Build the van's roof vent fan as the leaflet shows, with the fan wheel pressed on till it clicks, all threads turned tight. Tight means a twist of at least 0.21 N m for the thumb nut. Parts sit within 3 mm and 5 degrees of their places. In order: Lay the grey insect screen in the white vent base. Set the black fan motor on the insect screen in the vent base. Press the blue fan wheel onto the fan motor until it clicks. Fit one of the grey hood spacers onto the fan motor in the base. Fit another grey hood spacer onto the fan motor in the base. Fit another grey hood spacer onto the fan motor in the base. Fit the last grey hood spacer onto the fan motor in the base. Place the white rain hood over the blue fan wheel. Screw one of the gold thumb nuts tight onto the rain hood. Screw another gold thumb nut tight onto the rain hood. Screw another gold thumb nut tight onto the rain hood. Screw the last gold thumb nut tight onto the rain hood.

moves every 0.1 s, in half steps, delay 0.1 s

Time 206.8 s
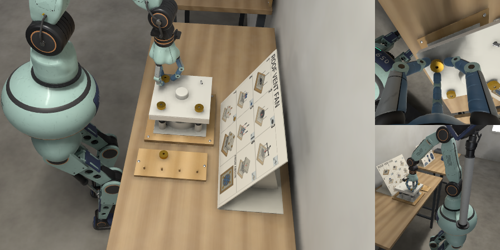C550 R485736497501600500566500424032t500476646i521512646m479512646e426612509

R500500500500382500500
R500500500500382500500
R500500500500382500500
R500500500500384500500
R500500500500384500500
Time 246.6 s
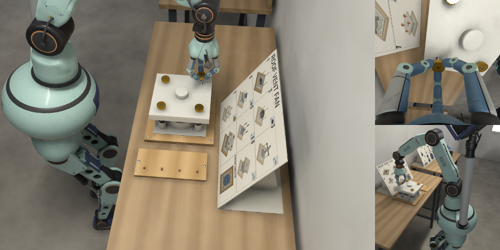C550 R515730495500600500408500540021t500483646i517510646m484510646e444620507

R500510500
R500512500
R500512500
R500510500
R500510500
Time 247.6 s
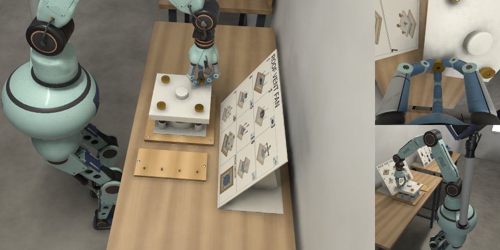C550 R516736495500600500408500540021t500483646i517510646m484510646e447622506

Rt501511495i483491491m515491492
Rt501511495
Rt501511495m515492492
Rt501511495
hold
R500500500500506500500t501508496i486493493m512494494
R500500500500544500500t501507497i487494494m511494495
R500500500500590500500t501507497i488495494m510495495
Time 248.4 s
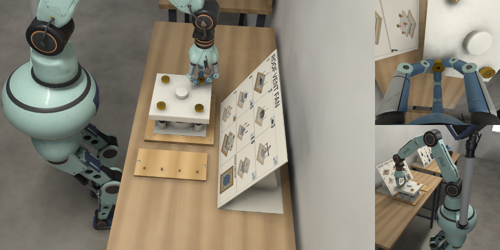C550 R516736495500600500409500541021t500483646i517510646m484510646e447622506

R500500500500612500500t501508497i487495494m510494495
R501500502498616501500i486494493m511494495
R501500502498618501500t501510496i484493492m512493494
R501500502500618500500t501510496
R501500502499618498500t501511495
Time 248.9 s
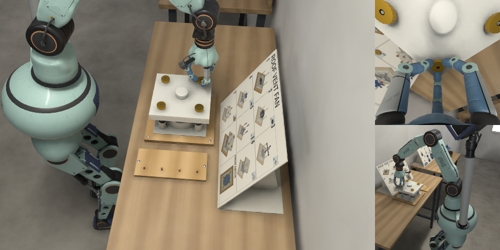C550 R515736495500600500485500599021t500482647i517509646m484509646e447622506

R503500501499618498500t501511495
R503500501500618500500
R503500501500618500500
R503500503500620500500
R503500503499618498500
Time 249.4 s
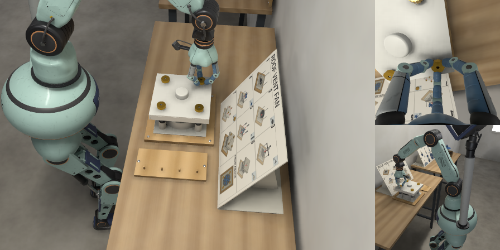C550 R515736495500600500583500556021t500482647i517509646m484509646e447622506

R504500501499618498500
R504500501499618498500
R504500501500618500500
R504500501500618500500
R504500501499618498500
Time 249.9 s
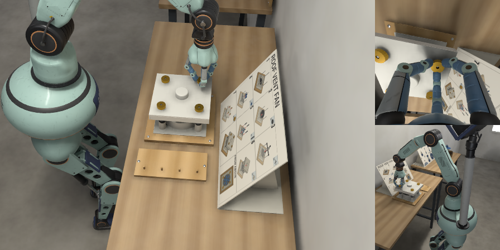C550 R515736495500600500587500450021t500482647i516509646m483508646e447622506

R504500501499616498500
R504500499499618498500t501511495i487493493m514496494
R504500499499618498500
R504500499497618499500
R504500499498618501500
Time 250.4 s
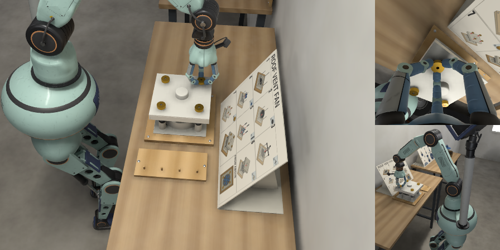C550 R515736495500600500493500400021t500482646i516509646m483509646e447622506

R504500499500618500500
R502500499499618498500
R502500499497618499500
R502500499498610501500
R502500499500574500500
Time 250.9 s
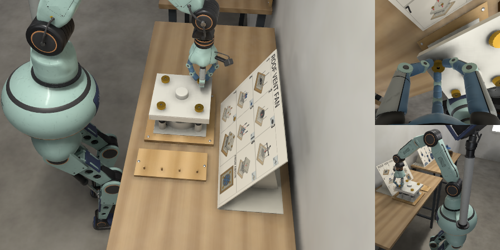C550 R516736495500600500407500463021t500483646i517510646m483510646e447622506

hold
Rt501507497i488493494m511494495
Rt501505498i490495495m508495496
Rt501504498i492496496m507496497
Rt500502499i497498499m503498499
Rt500499500i501500500m499501500
Rt500497500i502501500m498502500
R499500498500494500500t500496500i503502500m497502500
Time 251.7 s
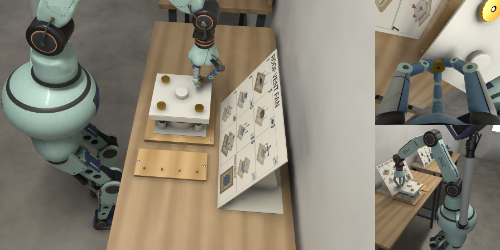C550 R516736495500600500400500494023t500482646i518511646m483511647e447622506

R499500498500456500500
R500500500500410500500i501501500m498501500
R500500500500388500500i499500500
R500500500500382500500t500498500i499500500
R498500501502382499500i500499500
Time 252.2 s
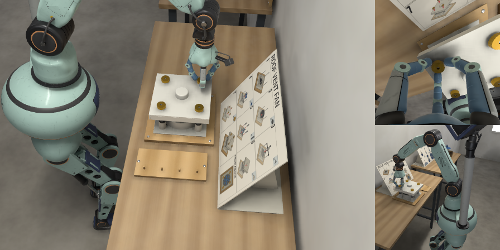C550 R516736495500600500419500442030t500478646i521512646m480513647e447622506

R498500501502384499500t500498500i501500500m499500500
R499500498500384500500
R500500500500382500500
R500500500503382501500
R500500500503382501500
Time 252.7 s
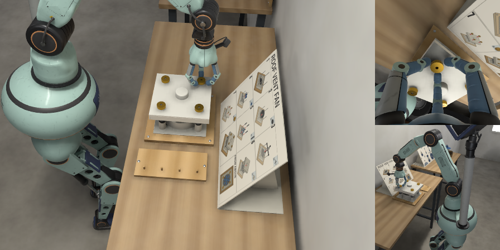C550 R516736495501600500518500402032t500476646i521512646m479513647e447622506

R500500500500382500500
R500500500500382500500
R500500500502382499500
R499500498502382499500
R499500498500382500500
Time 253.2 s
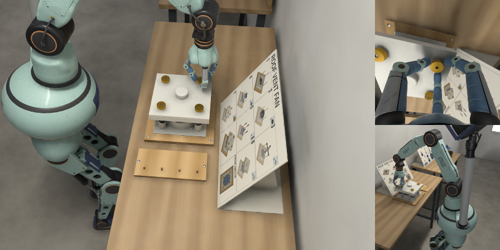C550 R515736495500600501596500473032t500476646i521512646m479513647e447622506

R500500500500382500500
R501500502500382500500
R500500500500384500500
R500500500501382502500
R500500500501382502500
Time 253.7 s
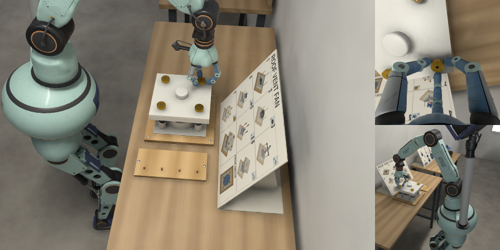C550 R515736495500600500566500575032t500476646i521512646m479513647e447622506

R500500500500382500500
R500500500502382499500
R500500500502384499500
R499500498500384500500
R497500499500382500500
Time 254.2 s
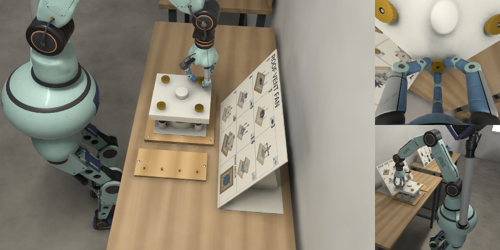C550 R515736495500600500461500592032t500476646i521512646m479513647e447622506

R498500501500386500500
R500500500500426500500
hold
hold
hold
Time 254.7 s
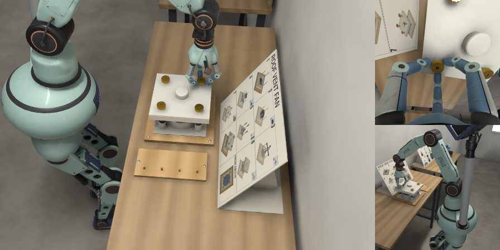C550 R515736495500600499408500538032t500476646i521512646m479513647e447622506

Rt500504500i496498500m504497500
hold
Rt500504500m504497500
R500500500500508500500t500504500i496498500m505497500
R500500500500550500500t500504500i496498500m500500499
R500500500499594498500t500499500i499500500m502499499
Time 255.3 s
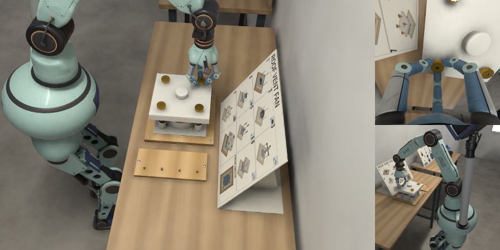C550 R515736495500600499409500541025t500480646i518510647m482511647e447622506

R500500500499612498500t500504498i495497497m507495496
R500500500497616499500t500508496i490494494m512491494
R500500500498618501500t500511495i487493493m514490493
R500500500500618500500i487494493
R502500499499618498500
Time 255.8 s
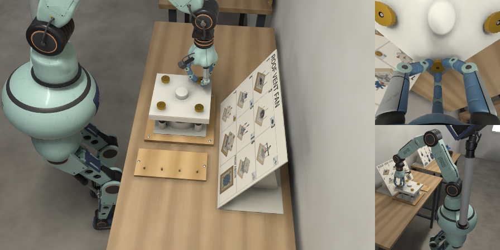C550 R515736495500600499486501599022t500481646i517509646m484510646e447622507

R500498500497618499500m512491494
R500498500497618499500m511491494
R502500499500618500500i486495494
R502500499500618500500
R502498499497620499500
